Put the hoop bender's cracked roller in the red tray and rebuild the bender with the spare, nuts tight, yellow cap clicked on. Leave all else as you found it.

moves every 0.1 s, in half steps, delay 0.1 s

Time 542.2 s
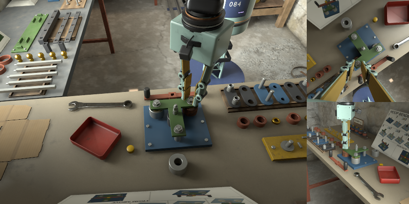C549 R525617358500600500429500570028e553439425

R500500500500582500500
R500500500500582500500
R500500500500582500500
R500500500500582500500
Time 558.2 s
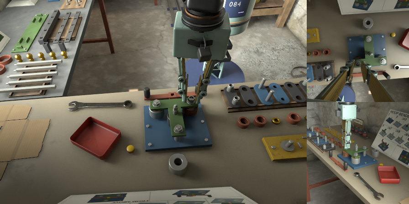C549 R525617358500600500405500531028e553439425

R500500500500580500500
R500500500500582500500
R500500500500582500500
R500500500500582500500
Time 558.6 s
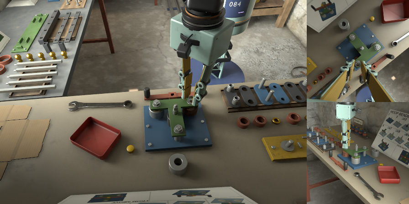C549 R525616358500600500440500580028e553439425

R500500500500582500500
R502500499500582500500
R502500499500582500500
R500500500500582500500
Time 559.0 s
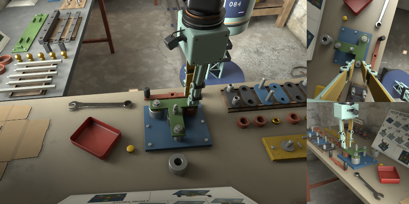C549 R525617358500600500498500600028e553439425

R500500500500582500500
R500500500500582500500
R500500500500580500500
R500500500500580500500
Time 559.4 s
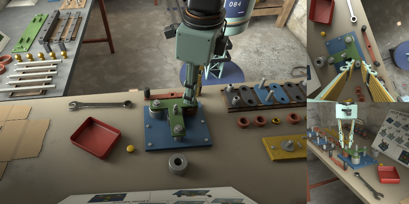C549 R525617358500600500549500587028e553439425

R500500500500582500500
R500500500500574500472
R500500500500544500500
R500500500500516500500
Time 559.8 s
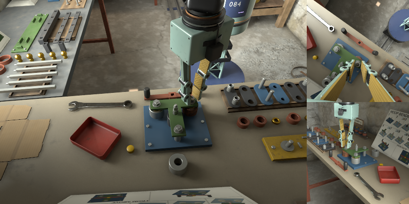C549 R525616358500600500588500548027e553439425

hold
hold
hold
hold
R500500500500466500500
